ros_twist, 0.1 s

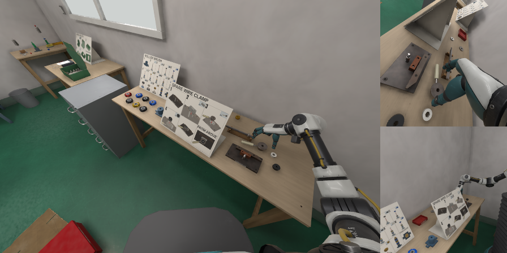R 480 -435 88, -2 1 -100, 73 69 -1, 93, tips 15 -7 124, 23 100 125, 6 101 126, -10 41 63, -22 40 56. Base. Camera 93 -10 656, 67 -4 -74, -6 -100 0

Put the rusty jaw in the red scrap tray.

twist: {linear: {x: -0.076, y: 0.199, z: -0.009}, angular: {x: 0.03, y: -0.05, z: 0.26}}
gripper: {position: 0.093}
thumb: {thumb_x: 0.000, thumb_y: 0.000, thumb_z: 0.000}
index: {index_x: 0.000, index_y: 0.000, index_z: 0.000}
middle: {middle_x: 0.000, middle_y: 0.000, middle_z: 0.000}
ring: {ring_x: 0.000, ring_y: -0.007, ring_z: 0.010}
little: {little_x: 0.000, little_y: 0.000, little_z: 0.000}
cmd_vel: {linear: {x: 0.000, y: 0.000}, angular: {z: 0.00}}
